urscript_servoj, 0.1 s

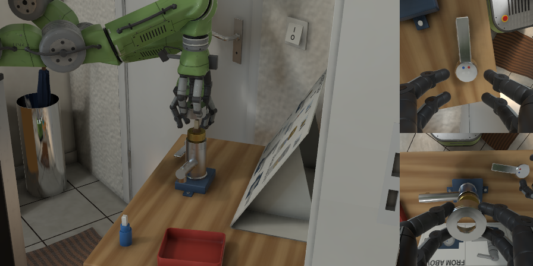R joints -32 12 61 39 123 145 64, 510 70 211, 1 0 -100, -1 100 0, 30, tips 20 -22 145, 18 24 145, -18 24 145, -18 -24 145. L joints 7 -21 57 68 48 -131 25, 453 245 82, 1 0 -100, -97 26 -1, 45, tips 19 30 146, 18 -30 146, -18 -30 147, -18 31 147. Torso joints 779. Camera 890 -1191 777, -25 87 -43, 96 29 2
servoj([-0.5578, 0.2021, 1.0658, 0.6805, 2.1400, 2.5222, 1.1176]) # right
rq_move(195) # right
set_thumb([0.020, -0.022, 0.145]) # right
set_index([0.018, 0.024, 0.145]) # right
set_middle([-0.018, 0.024, 0.145]) # right
set_ring([-0.018, -0.024, 0.145]) # right
servoj([0.1264, -0.3726, 1.0032, 1.1895, 0.8300, -2.2804, 0.4397]) # left
rq_move(164) # left
set_thumb([0.019, 0.030, 0.146]) # left
set_index([0.018, -0.030, 0.146]) # left
set_middle([-0.018, -0.030, 0.147]) # left
set_ring([-0.018, 0.031, 0.147]) # left
set_torso([0.779])

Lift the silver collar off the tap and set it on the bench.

servoj([-0.5055, 0.0507, 1.2412, 0.6853, 2.0816, 2.5977, 0.9573]) # right
rq_move(224) # right
set_thumb([0.019, 0.010, 0.129]) # right
set_index([0.018, -0.022, 0.118]) # right
set_middle([-0.018, -0.022, 0.118]) # right
set_ring([-0.018, 0.022, 0.118]) # right
servoj([0.1172, -0.4073, 1.1617, 1.1515, 0.9528, -2.4548, 0.5066]) # left
rq_move(165) # left
set_ring([-0.018, 0.031, 0.146]) # left
